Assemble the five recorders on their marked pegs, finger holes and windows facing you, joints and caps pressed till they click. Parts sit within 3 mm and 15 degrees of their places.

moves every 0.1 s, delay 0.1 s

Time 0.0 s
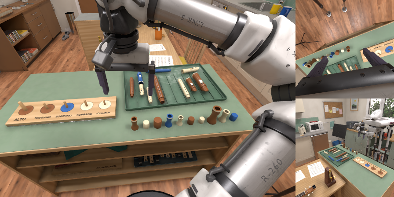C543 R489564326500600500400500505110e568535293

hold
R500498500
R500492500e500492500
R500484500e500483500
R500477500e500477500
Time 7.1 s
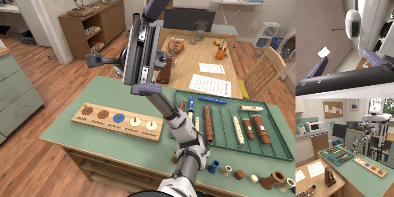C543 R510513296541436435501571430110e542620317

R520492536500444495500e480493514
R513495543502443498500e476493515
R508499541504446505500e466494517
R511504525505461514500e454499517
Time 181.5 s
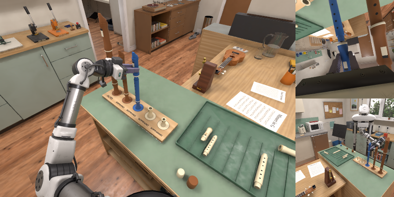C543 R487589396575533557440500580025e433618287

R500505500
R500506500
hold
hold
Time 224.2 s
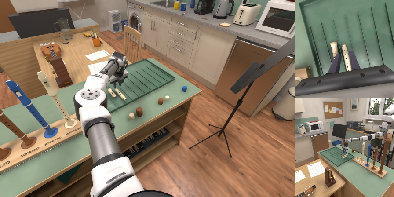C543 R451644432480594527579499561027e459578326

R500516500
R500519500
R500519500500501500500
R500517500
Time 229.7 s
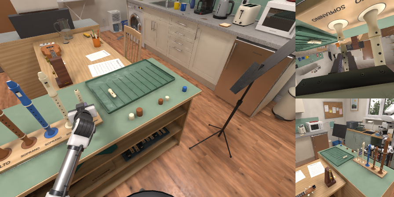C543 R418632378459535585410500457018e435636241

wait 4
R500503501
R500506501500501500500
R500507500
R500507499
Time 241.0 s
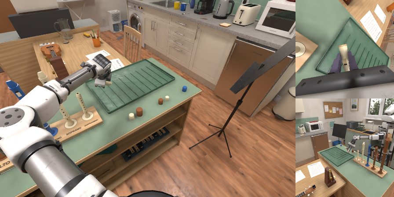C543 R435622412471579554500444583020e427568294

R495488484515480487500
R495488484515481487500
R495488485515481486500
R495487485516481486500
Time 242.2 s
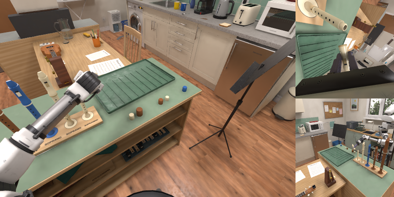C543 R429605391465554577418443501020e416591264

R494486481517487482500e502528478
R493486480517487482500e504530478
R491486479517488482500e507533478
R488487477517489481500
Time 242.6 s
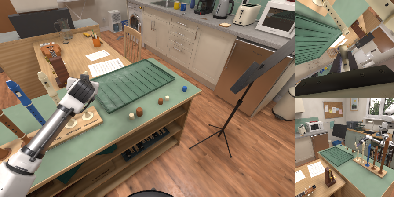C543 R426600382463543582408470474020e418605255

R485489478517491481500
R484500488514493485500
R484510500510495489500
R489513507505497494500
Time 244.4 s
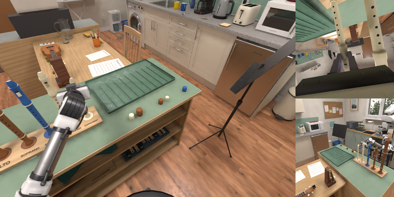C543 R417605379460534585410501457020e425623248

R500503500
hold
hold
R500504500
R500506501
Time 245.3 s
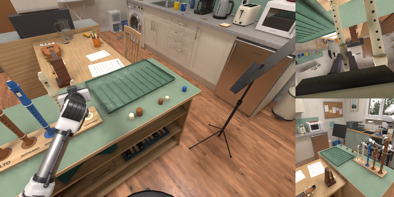C543 R417608379460534585410501457020e427625248

hold
hold
hold
R501504501499500499500
R501501501500500500515
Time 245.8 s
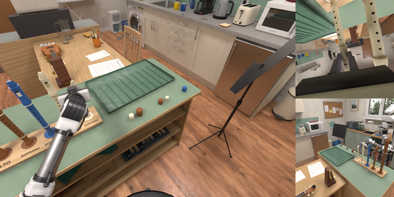C543 R417608379460534585410501457020e426625248

R501500501
hold
hold
hold
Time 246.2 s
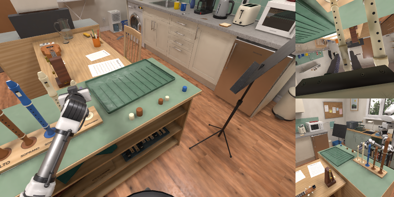C543 R417608379460534585410501457035e427625248

hold
R503498494
R506495486e500500490
R509491478e500499484
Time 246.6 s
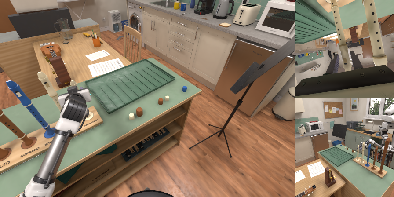C543 R419607376460535585410501457035e427625246

R511489474500500500510e500500481
R512490474e501501482
R511491478e501501485
R508493484e501500489
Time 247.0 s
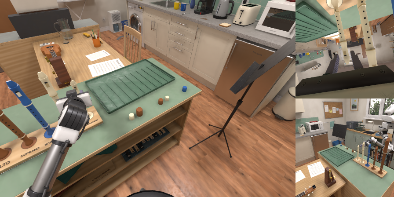C543 R424602366460534585410501457045e427625239

R504496490e501500493
R502499496e500500496
R501500499
hold
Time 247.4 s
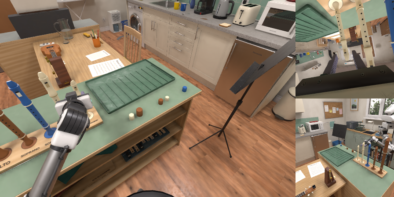C543 R425601363460535585410501457045e427625237

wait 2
R502502502
R508507507499501498500e498498506
R516514513497502495500e495494513
R524521519494502493500e493491522
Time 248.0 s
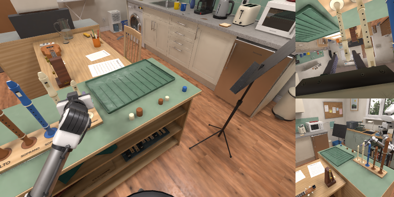C543 R427603365461536585409502458045e426624240

R532528523492501491500e492488530
R540533526491501491500e492485537
R545537526489501491500e494484543
R549539524488499492500e497482548
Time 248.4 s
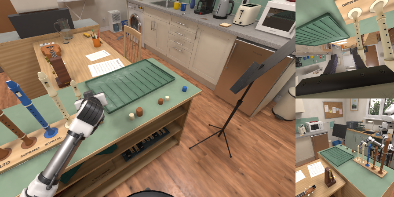C543 R442616375469550580409509459045e423618255

R551538520488498493500e501480552
R551537517488497495500e505479554
R549534514489496497500e509479554
R546529510491495499500e514479553
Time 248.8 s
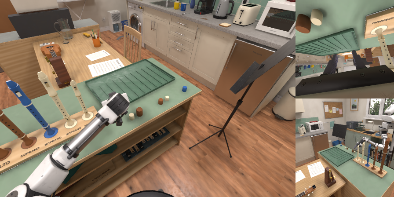C543 R466633385471568568412509453045e425610278

R542524507493494500500e517480549
R537519506495494502500e519481545
R531515504496494502500e520484539
R525510503498495502500e518487531
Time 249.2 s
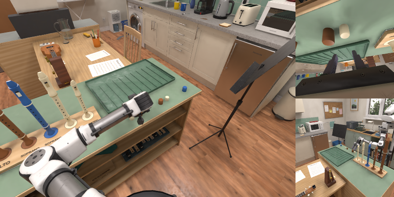C543 R480642388465572560416504446045e432602297

R519506502499496502500e514489523
R513504501499498502500e511492516
R507502501500499501500e506497508
Re502498503
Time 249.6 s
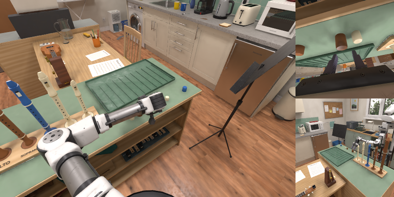C543 R488645388460572556419500441045e437599304

R500500500500500500500
hold
hold
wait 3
R500505500
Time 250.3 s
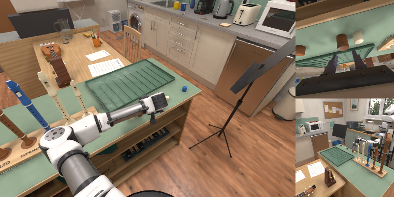C543 R488644389459572556419501441045e437598305

R500511500
R500516500
R500518500
R500518500
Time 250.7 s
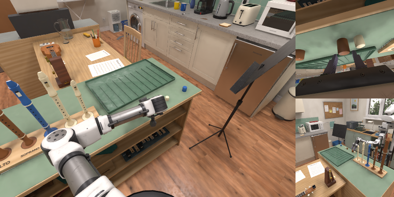C543 R488651388460572556419501441045e438602304

R500517500
R500513500e502502501
R500508500e502499502
Re501500501
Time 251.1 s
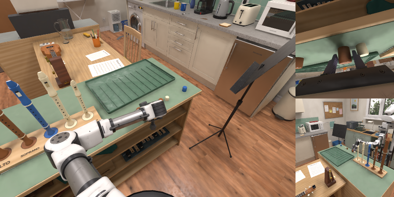C543 R488656388459572556419500441045e438603304

R500501500
R500500500500500500460
R500500500500500501460
R500500500500500501460
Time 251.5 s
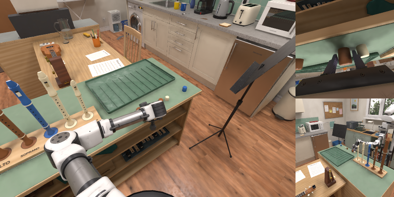C543 R488656388459572556419500441043e438604304

hold
R500500500500500500463
hold
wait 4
R500490500
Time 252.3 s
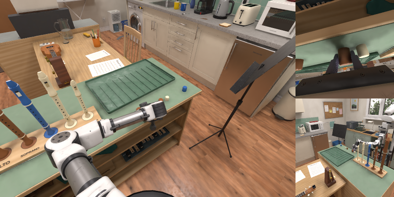C543 R488656388459572556419500441036e438604304

R500479500
R497468498
R492461496499499500500e490479497
R483456492499498499500e485476491
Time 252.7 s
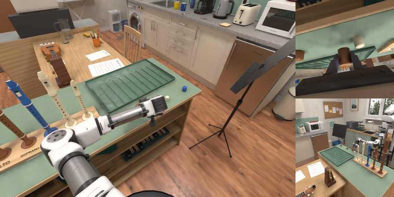C543 R487644388459572556419500441036e436598304

R474454488500497500500e481478484
R468457484500497500500e478480477
R464460482500497500500e478481473
R462463481500497500500e478484469
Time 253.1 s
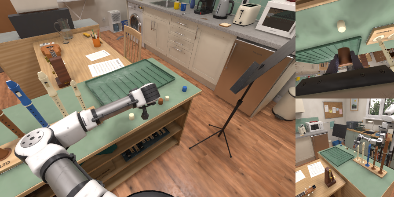C543 R474625381457572554422500438036e427590294

R460465480500497500500e480485467
R459467479499496500500e480484465
R458467479499496500500e482484464
R459467480500496500500e485487465
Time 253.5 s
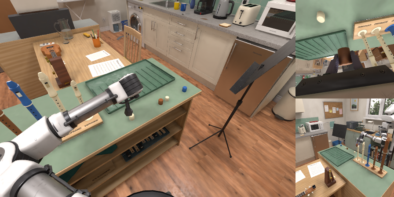C543 R457611372455573552425500434036e419583280

R459466480500496500500e487487465
R459467479500495500500e490486467
R458467479500495500500
R458467479500496501500
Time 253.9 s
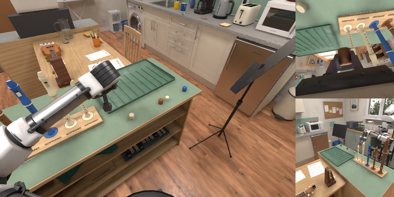C543 R439596363452573549429501429036e415578265

R458467480500496501500
R459467480500495500500e496487470
R459467479500495500500e498486473
R459466479500495500500e499487475
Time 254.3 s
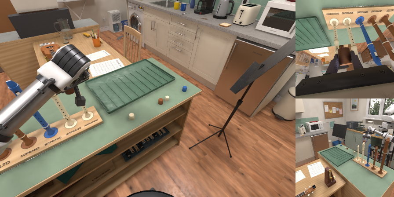C543 R421582354449573546434501425036e413573252

R459467479500495500500e500488478
R458467479500495501500e501487479
R458467479500496501500e502486480
R459467479500496500500
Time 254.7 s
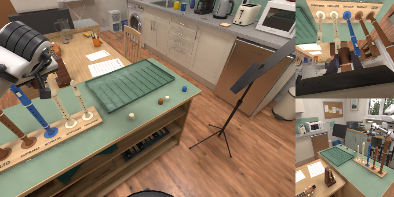C543 R404567344446572542439500421036e414567243

R459466479500496500500
R459467479500495501500
R459467479500495501500e503485489
R459467479501496501500e504482489
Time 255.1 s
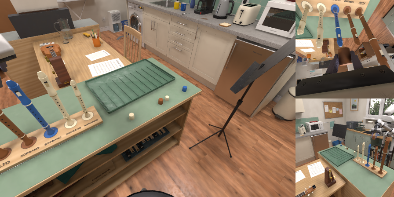C543 R386553335443572539444500417036e415562238

R459467479501496501500
R459467479500496501500
R458467480500497501500
R458467480500497501500e505480502
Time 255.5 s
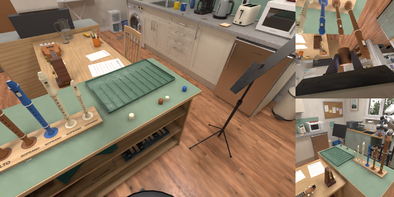C543 R366538325441572536448501414036e417555236

R457469481500497501500e506479504
R454473485501497501500e505480510
R452480490501497501500e504484516
R460495499e501492518
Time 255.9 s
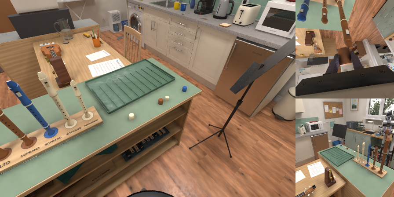C543 R349528319439572535452501413036e419546241

R472509508500498501500e499501516
R484513511e498505511
R492510508e498504506
R497506504
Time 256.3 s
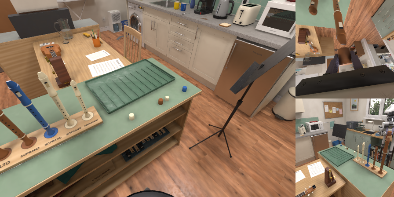C543 R341532322438571533453500412036e418547245

R499503502
hold
hold
hold
hold
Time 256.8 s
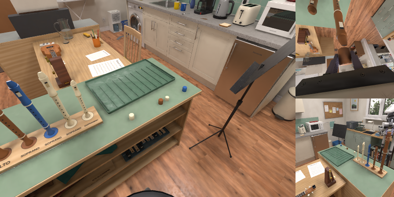C543 R341533322438571533453501412036e418548246

hold
R499502500
R498504499
R499505499
R500504500
R500504500
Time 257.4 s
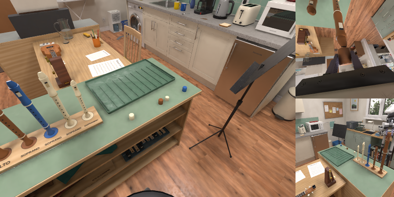C543 R340534322438571533453501412036e418549245

R500505500
R499506501
R499506501
R499506502
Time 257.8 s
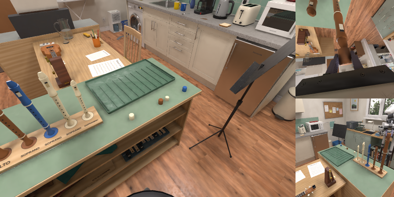C543 R340536322438571533453501412036e417551245

R499505502
R499503501
hold
hold
